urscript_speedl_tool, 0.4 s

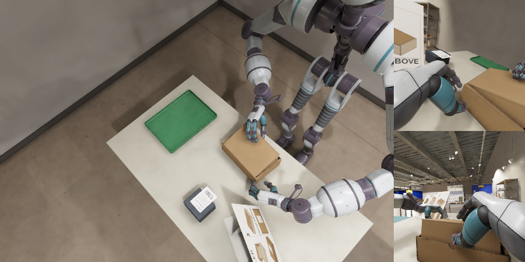R 185 1381 679, 8 60 -79, -67 -55 -49, 47, tips 22 24 153, 30 89 154, 6 93 155. L 179 1447 447, -15 67 73, 99 8 12, 40, tips 21 -29 153, 30 -91 154, 6 -86 155. Base. Camera 2291, -9 88 47, 100 10 0

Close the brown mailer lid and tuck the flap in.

speedl(in_tool([0.000, -0.056, -0.001, 0.20, -0.01, 0.19]), a=5) # right
rq_move(158) # right
set_thumb([-0.001, -0.001, 0.000]) # right
set_index([0.000, 0.007, 0.000]) # right
set_middle([0.000, 0.002, -0.001]) # right
speedl(in_tool([0.029, -0.051, -0.102, 0.49, -0.66, 0.17]), a=5) # left
rq_move(189) # left
set_thumb([0.001, -0.014, -0.002]) # left
set_index([0.000, 0.010, -0.001]) # left
set_middle([0.000, 0.005, -0.001]) # left
set_base([0.000, 0.000, 0.000])
